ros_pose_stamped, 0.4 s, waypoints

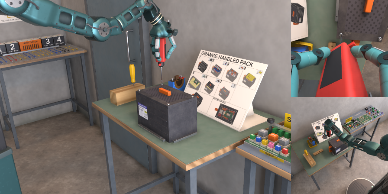R 697 -121 295, 0 3 -100, -71 70 2, 42, tips 0 -26 151, 25 15 151, -28 16 152. Base. Camera -454 -916 630, 74 58 -35, 60 -80 -7
pose: {position: {x: 0.6972, y: -0.1206, z: 0.2953}, orientation: {x: -0.385, y: 0.923, z: 0.011, w: 0.007}}
gripper: {position: 0.0416}
thumb: {thumb_x: 0.0000, thumb_y: -0.0263, thumb_z: 0.1507}
index: {index_x: 0.0252, index_y: 0.0146, index_z: 0.1507}
middle: {middle_x: -0.0277, middle_y: 0.0160, middle_z: 0.1516}
base: {forward: 0.0000, left: 0.0000, turn_left: 0.000}

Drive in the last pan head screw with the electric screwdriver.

pose: {position: {x: 0.6967, y: -0.1199, z: 0.3062}, orientation: {x: -0.416, y: 0.909, z: 0.011, w: 0.007}}
gripper: {position: 0.0266}
thumb: {thumb_x: 0.0000, thumb_y: 0.0009, thumb_z: 0.1367}
index: {index_x: -0.0117, index_y: -0.0044, index_z: 0.1257}
middle: {middle_x: 0.0123, middle_y: -0.0060, middle_z: 0.1251}
base: {forward: 0.0001, left: 0.0000, turn_left: 0.000}
